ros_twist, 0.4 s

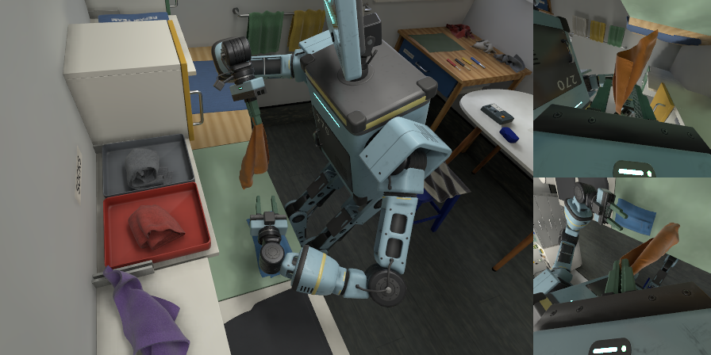R 357 -52 386, -16 58 -80, 37 -72 -59, 2. L 366 106 184, -27 -96 -2, 96 -27 0, 37. Base. Camera 657 667 1012, -30 -59 -75, -93 35 10

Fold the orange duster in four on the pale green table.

right_twist: {linear: {x: 0.025, y: -0.013, z: -0.001}, angular: {x: 0.26, y: -0.50, z: 0.44}}
right_gripper: {position: 0.000}
left_twist: {linear: {x: 0.010, y: -0.009, z: -0.003}, angular: {x: 0.01, y: -0.01, z: 0.10}}
left_gripper: {position: 0.037}
cmd_vel: {linear: {x: 0.000, y: 0.000}, angular: {z: 0.000}}
